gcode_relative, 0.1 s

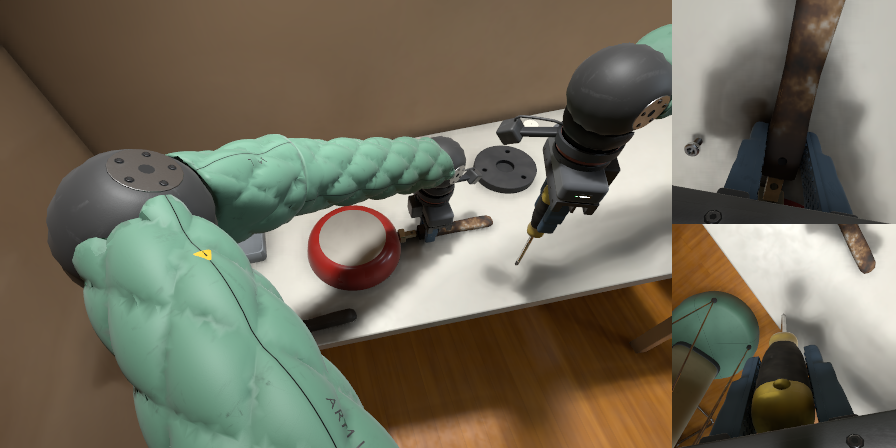R 558 -100 242, 0 0 -100, 79 -61 0, 33. L 736 -43 16, 0 0 -100, -95 30 0, 26. Base. Camera 371 284 716, 56 -19 -81, -44 -89 -10

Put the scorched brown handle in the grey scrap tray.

T1 G91 G1 X0.0 Y0.0 Z0.0 A0.0 B0.0 C0.0 S0.0
T2 G91 G1 X-0.2 Y-1.5 Z0.0 A0.0 B0.0 C0.0 S0.3
